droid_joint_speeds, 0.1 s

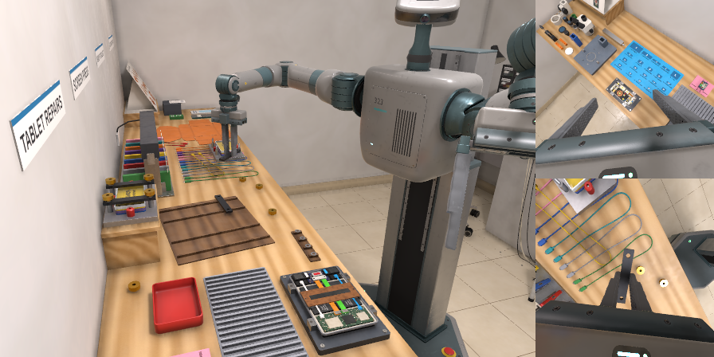R joints 89 103 -89 123 -89 89 -11, 335 -580 862, 0 1 -100, -51 86 1, 21. L joints -13 123 19 108 -84 69 -117, 576 539 1104, 41 25 -88, 52 -85 0, 128. Torso joints 608. Base. Camera 1042 697 1361, -53 -76 -39, -82 57 1

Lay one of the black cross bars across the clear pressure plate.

[-0.04, 0.27, 0.01, -0.38, 0.00, -0.02, 0.03, 0.90, -0.01, 0.00, 0.00, 0.00, 0.00, 0.00, 0.00, 0.00, 0.000, 0.000, 0.000, 0.00]
